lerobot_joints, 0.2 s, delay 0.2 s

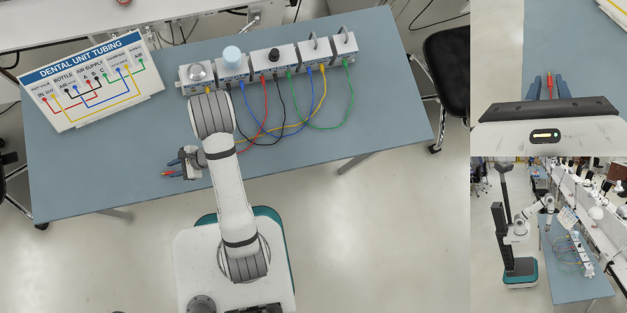R joints -4 48 137 -81 -52 -7, 384 199 60, 0 78 -63, 100 0 0, 30. Torso joints 524. Base. Camera 108 18 1367, 21 -3 -98, -16 -99 0
{"j1.pos": -4.5, "j2.pos": 48.3, "j3.pos": 137.4, "j4.pos": -81.1, "j5.pos": -51.7, "j6.pos": -7.0, "grip.pos": 27, "t1.pos": 524.4, "forward.pos": 0.0, "left.pos": 0.0, "turn_left.pos": 0.0}

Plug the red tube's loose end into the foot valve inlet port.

{"j1.pos": -5.1, "j2.pos": 50.0, "j3.pos": 136.5, "j4.pos": -79.7, "j5.pos": -51.9, "j6.pos": -7.3, "grip.pos": 27, "t1.pos": 524.4, "forward.pos": 0.0, "left.pos": 0.0, "turn_left.pos": 0.0}
